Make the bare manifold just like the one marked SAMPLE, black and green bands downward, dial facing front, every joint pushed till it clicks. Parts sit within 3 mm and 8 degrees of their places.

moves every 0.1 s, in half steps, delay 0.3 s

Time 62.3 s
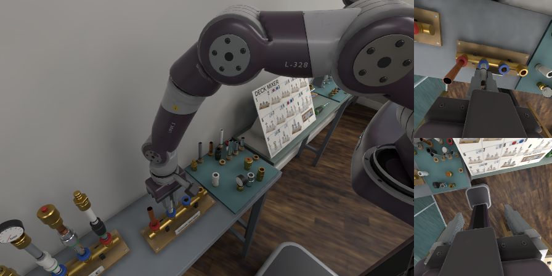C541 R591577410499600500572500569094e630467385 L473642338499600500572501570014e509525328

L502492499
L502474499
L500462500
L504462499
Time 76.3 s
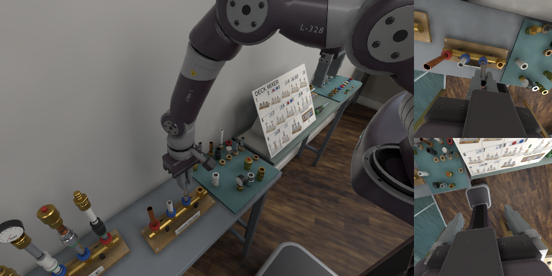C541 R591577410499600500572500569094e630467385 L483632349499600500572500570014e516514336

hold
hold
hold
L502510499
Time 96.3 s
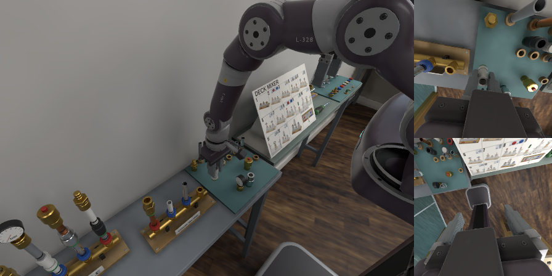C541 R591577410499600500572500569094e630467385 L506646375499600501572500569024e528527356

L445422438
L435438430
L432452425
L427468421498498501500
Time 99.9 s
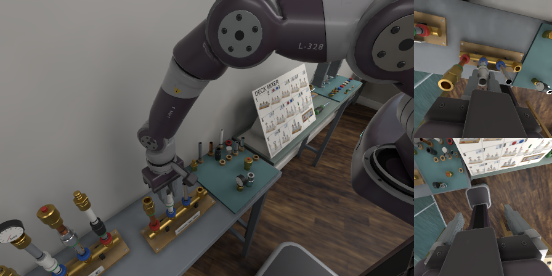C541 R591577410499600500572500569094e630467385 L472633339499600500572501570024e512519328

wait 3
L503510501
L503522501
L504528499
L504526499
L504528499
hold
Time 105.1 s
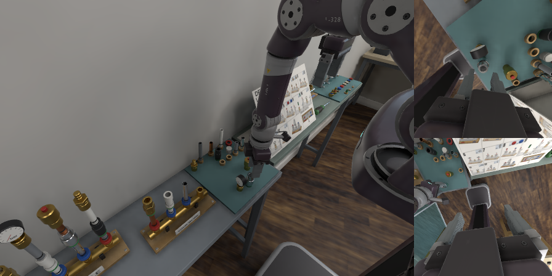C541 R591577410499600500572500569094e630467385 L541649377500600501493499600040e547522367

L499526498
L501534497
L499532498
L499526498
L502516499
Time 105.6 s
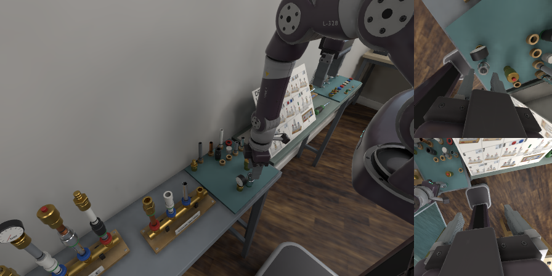C541 R591577410499600500572500569094e630467385 L540651377500600501493499600040e546525368

L502508499
hold
hold
L502498499500500500460
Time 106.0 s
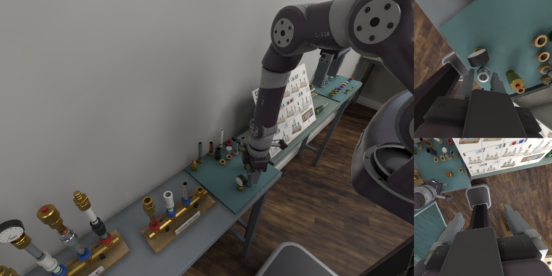C541 R591577410499600500572500569094e630467385 L540657377500600501493499600040e546531369

hold
hold
hold
hold
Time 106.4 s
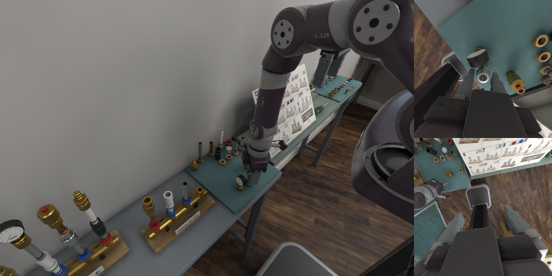C541 R591577410499600500572500569094e630467385 L540658377500600501493499600029e546531369

hold
L501472497500502500500
L501442497500504500500
L499414498500512500500
L499398496500518500500e517408465
Re502506499 L496390493500522500500e518404457
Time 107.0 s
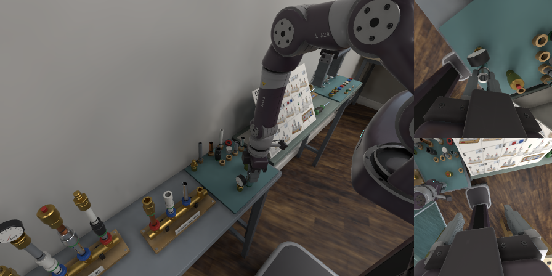C541 R591577410499600500572500569094e630467385 L540656377500600501494499600024e546530368

L493392493499524498500
L486392493497526499500
L481394489497526499500
L474396486500524500500
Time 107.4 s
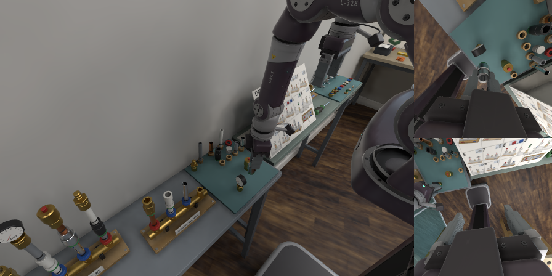C541 R591577410500600500572500569094e630468385 L540637377499600501505499600024e549511362

L466396481500524500500
L457402475498524501500
Re493494504 L445412471498524501500e506466465
L431430464498524501500
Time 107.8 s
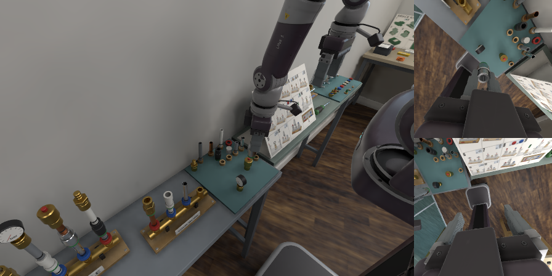C541 R591577410499600500572501569094e630468385 L536615375499600501523499597024e551493351

L418446458500524500500
L410472454498524501500
L404496453498526501500
L406518452498526501500
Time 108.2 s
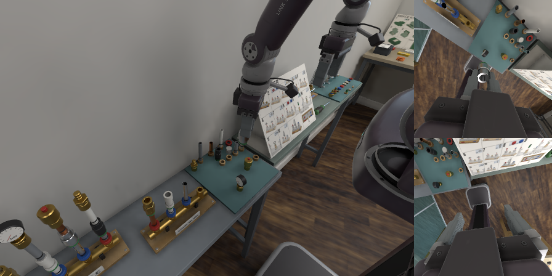C541 R591577410499600500572501569094e629467386 L525597369499600501539499592024e552482340

L410534454499524503500
L414548456499524503500
L420556459499524503500
L433560463499522503500
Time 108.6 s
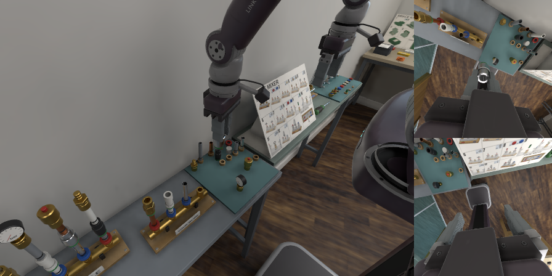C541 R591577410499600500572501569094e629467386 L506595359501600501555499583024e542484334

L445558471499520503500
L464548481499512503500
L481534489
L494518494
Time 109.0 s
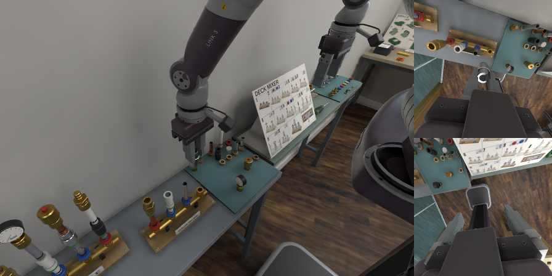C541 R591577410499600500572500569094e629467386 L489607351500600500568499573024e528495332

hold
hold
hold
hold
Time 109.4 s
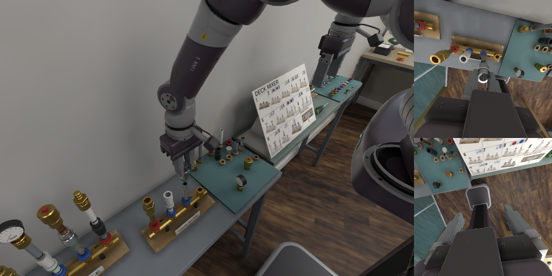C541 R591577410499600500572500569094e629467386 L484615348500600500572500569024e523502332

hold
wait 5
L503510501
L503520501
L503524501
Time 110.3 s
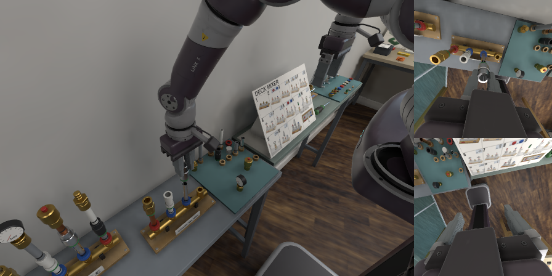C541 R591577410499600500572500569094e629467386 L484615348499600500572500570024e523502332

L502520499
L502512499
L502506499
L503504501501500502500
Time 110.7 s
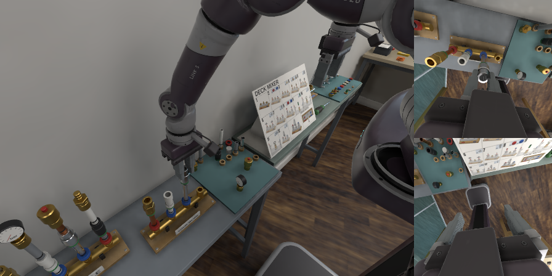C541 R591577410499600500572500569094e629467386 L483619348500600500572500570024e521505333

L503506501
L503508501
L502506499
hold
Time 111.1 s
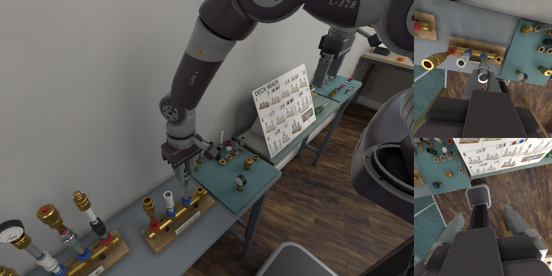C541 R591577410499600500572500569094e629467386 L483622348499600500572500569024e521507333

hold
L503498501
hold
hold
hold
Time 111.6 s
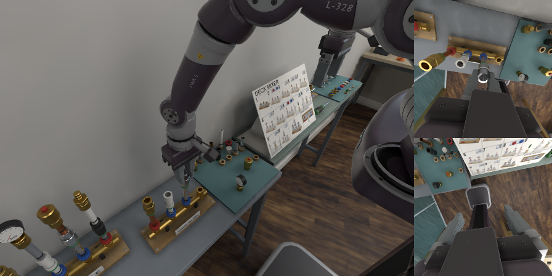C541 R591577410499600500572500569094e629467386 L483623348499600500572500569024e520508333

hold
hold
L504496499
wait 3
L502510499
L502524499
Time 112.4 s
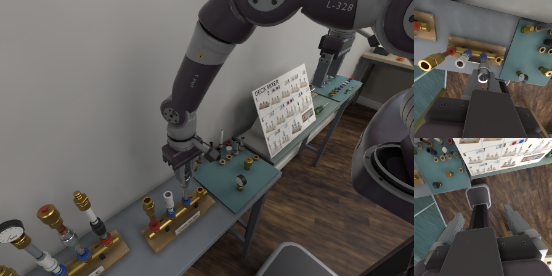C541 R591577410499600500572500569094e629467386 L484623348499600500572500570024e520508333

L502528499
L503524501
L504526499
hold
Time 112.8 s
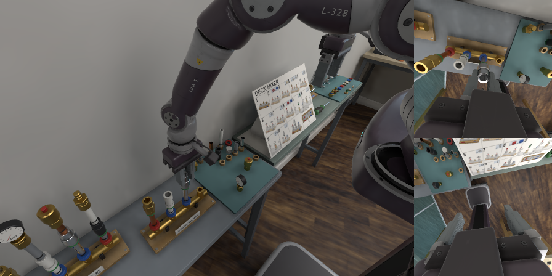C541 R591577410499600500572500569094e629467386 L483626348499600500572500569024e519510334

hold
L503512501
L504498499
L504494499
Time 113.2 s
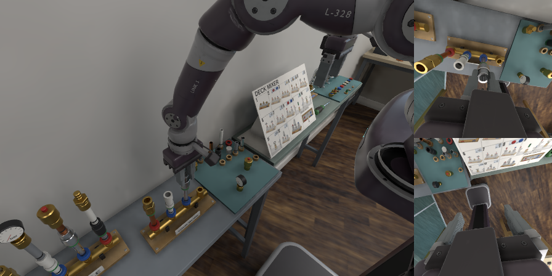C541 R592577410499600500572501569094e629467386 L483626348498600501572501570024e519511334

L504490499
hold
hold
hold
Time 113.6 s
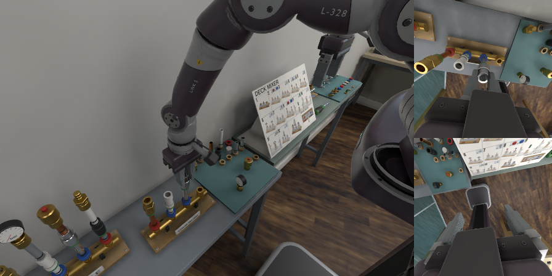C541 R590577410500600500572500569094e629467386 L483626348499600501572500570024e519510334

L503490501
L503490501500500500513
hold
hold
hold
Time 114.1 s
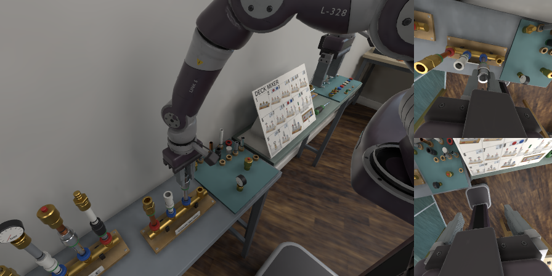C541 R591577410500600500572500569094e630467385 L483626348499600501572501570024e519510334

L503496501
L505476504
L513458513500502500500
L536462541500512500500
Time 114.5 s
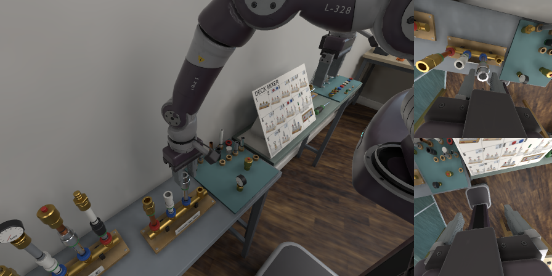C541 R591577410499600500572500569094e629467386 L484625348499600501572501570037e520509334

L558476574499522498493
L570492593499528498500
L570504595500530500500
L570512593500532500500
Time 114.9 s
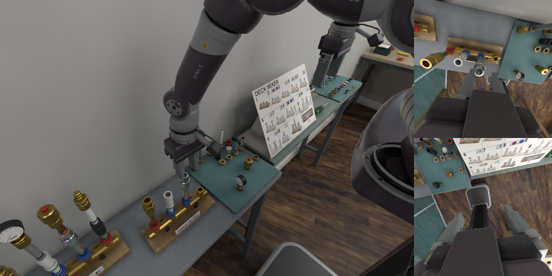C541 R591577410500600500572500569094e629467386 L486619352498600501574501567037e523504335

L570514593502532499500
L569516591502530499500
L569520591502530499500
L570524593502532499500
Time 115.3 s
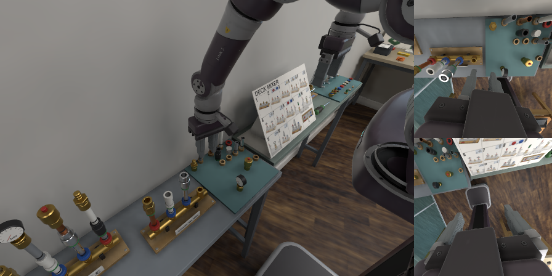C541 R591577410500600500572500569094e629467386 L500619372498600500586502550030e532504348

L567528592502532499500
L567532592502530499500
L567536588502530499500
L564540587502530499500
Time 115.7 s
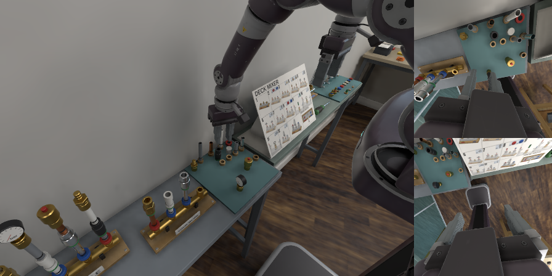C541 R591577410499600500572500569094e629467385 L514623391499600500595501530030e540508360

L562548584502532499500
L557556575503530501500
L548562562503526501500
L531556540503518501500
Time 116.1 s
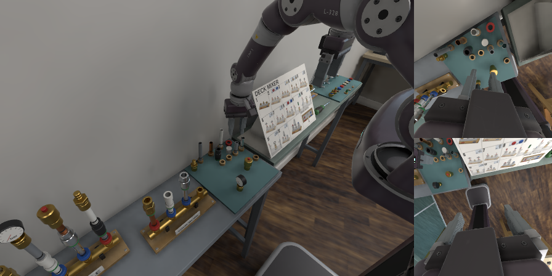C541 R591577410499600500572500569094e629467385 L527630410499600500600501509030e548519371

L515546519
L506526506503504498500
hold
L499500498503500501500
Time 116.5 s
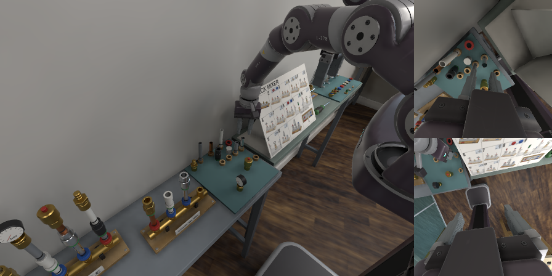C541 R591577410499600500572500569094e629467385 L537642423499600499600501491030e554534379

hold
hold
hold
hold
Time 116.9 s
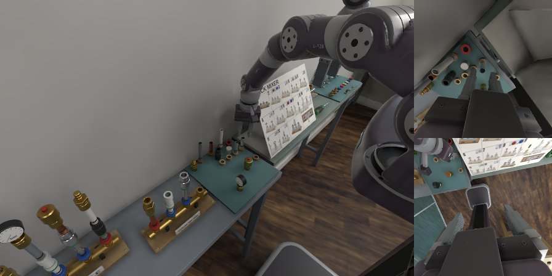C541 R591577410499600500572500569094e629467385 L537646424500600501599500489030e555537379

hold
L498498497
hold
hold
hold
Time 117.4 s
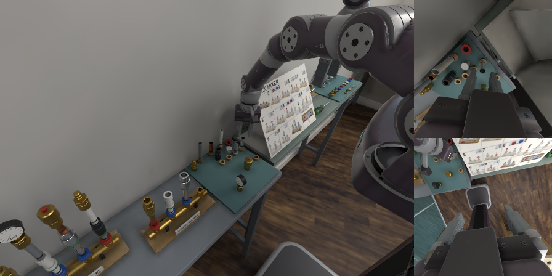C541 R591577410499600500572500569094e629467386 L537646424499600501599501489030e555537379

L499516496
L499532496
L498542497
L499540498
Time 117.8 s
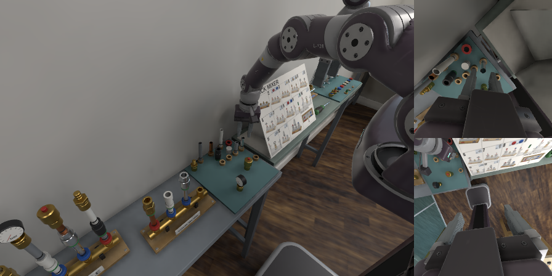C541 R591577410499600500572500569094e629467386 L537646424499600501599501489030e554537379

L501534497
L501522497
L502510499
hold
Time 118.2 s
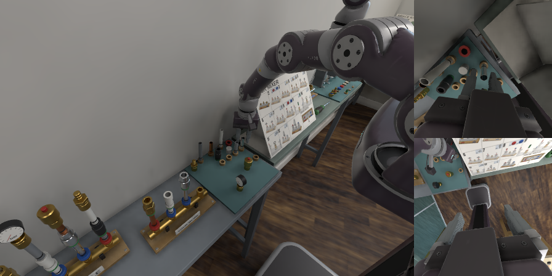C541 R591577410499600500572500569094e629467386 L536655424500600501599500489030e554545379

hold
L499498498500500500470
hold
L501498497
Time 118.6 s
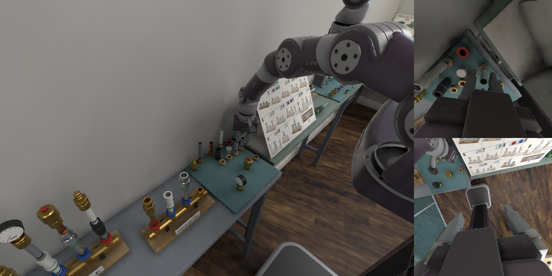C541 R591577410499600500572500569094e629467385 L537657424499600501599501489030e554548379

hold
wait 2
L499472498
L498444497
L491418487500494500500
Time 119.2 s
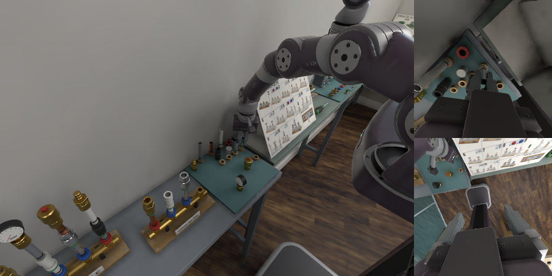C541 R591577410499600500572501569094e629467386 L537657424500600501599500489014e554548379

L484404472500486500500
L471402459497482499500
L460408447497480499500
L453420435497480499500
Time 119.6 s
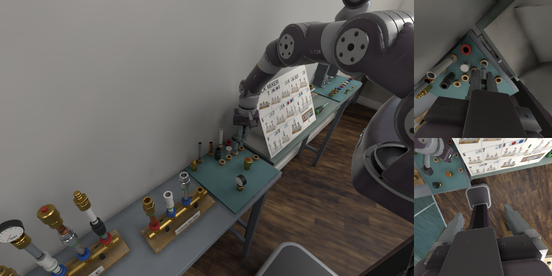C541 R591577410499600500572501569094e629467386 L536648423499600501600501491014e553538379

L447430430497478499500
L442438423497478499500
L440444420498478501500
L439450418500480500500
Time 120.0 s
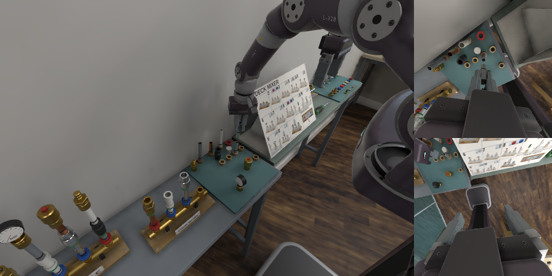C541 R591577410499600500572501569094e629467386 L528629413499600502600501504014e549518372

L438454416497480499500
L435458416497478499500
L434462414498478501500
L436466413498478501500
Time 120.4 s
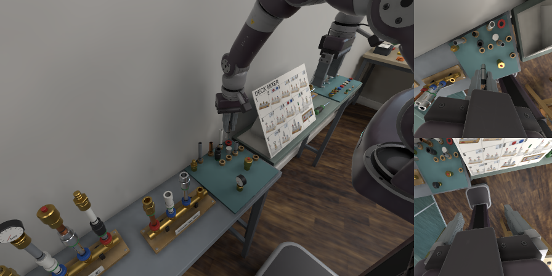C541 R591577410499600500572501569094e629467386 L516618397499600502598500520014e543506361

L435468411498478501500
L435472411498480501500
L433474412498480501500
L433478412498478501500
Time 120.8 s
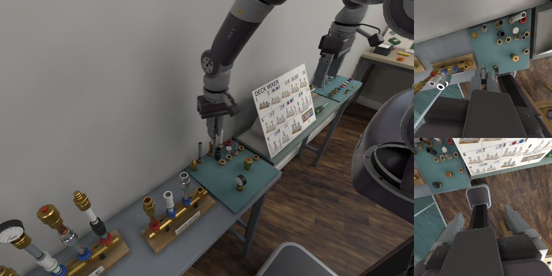C541 R591577410499600500572501569094e629467386 L504611382499600501595500532014e536499349

L433480412497478499500
L432482411498478501500
L432484411498480501500
L432488411498478501500
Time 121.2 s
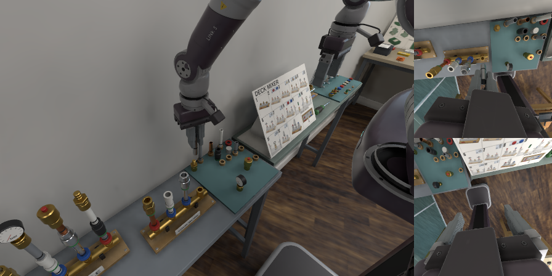C541 R591577410499600500572501569094e629467386 L489605362499600501588500548014e530496338

L433492412498478501500
L438498416498480501500
L445502426498484501500
L460508447
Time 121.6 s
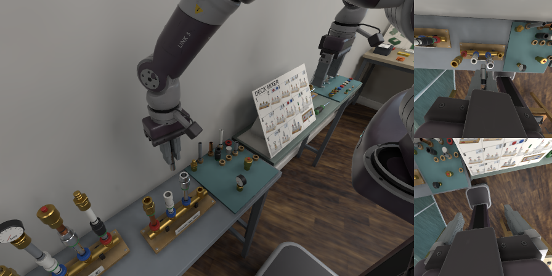C541 R591577410499600500572500569094e629467386 L475602344500600500580500561014e523497328

L475512466499496503500
L492508484
hold
L503498498500500500500
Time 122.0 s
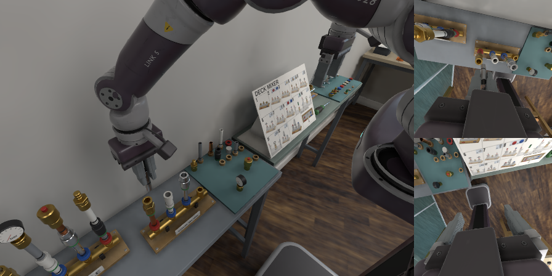C541 R591577410499600500572500569094e629467386 L463603329500600500572500569014e517502320

hold
L502498499
hold
hold
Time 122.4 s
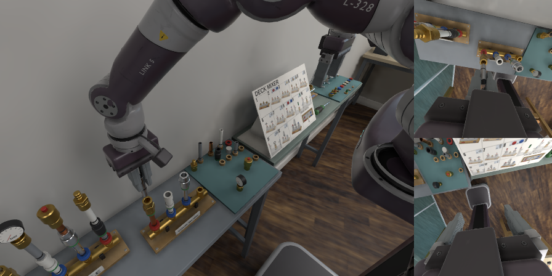C541 R591577410499600500572500569094e629467386 L462604327499600500572501569014e516503319

L504496502
L507496503
hold
hold
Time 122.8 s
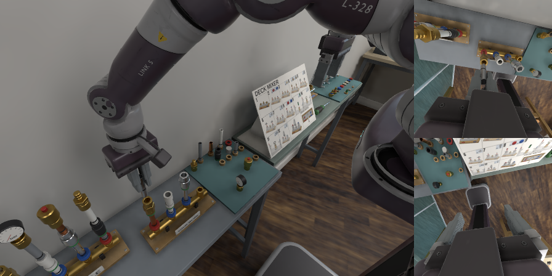C541 R591577410499600500572500569094e629467386 L461604327499600500572501569014e516503318

hold
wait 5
L503510501
L503522501
L503524501
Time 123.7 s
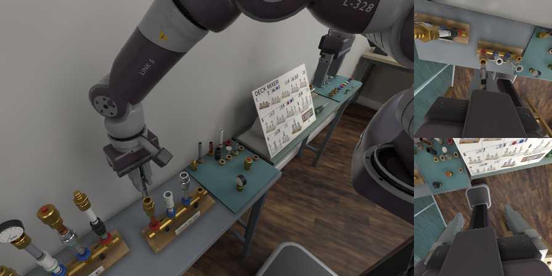C541 R591577410499600500572500569094e629467386 L462604327499600500572501569014e516503319

L503520501
L504514499
L504508499
L503506501
